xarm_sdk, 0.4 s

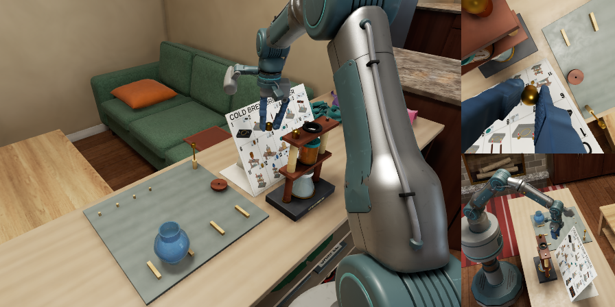R 624 -199 263, 0 1 -100, 52 86 1, 21. Base. Camera -46 282 713, 73 -39 -56, -47 -88 0
arm.set_servo_cartesian([624.2, -198.9, 262.5, 179.3, -0.6, 148.9])
arm.set_gripper_position(202)
base.move(0.0, 0.0, 0.0)

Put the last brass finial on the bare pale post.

arm.set_servo_cartesian([590.3, -295.4, 327.2, 179.6, -0.7, 148.2])
arm.set_gripper_position(109)
base.move(0.0, -0.2, 0.0)
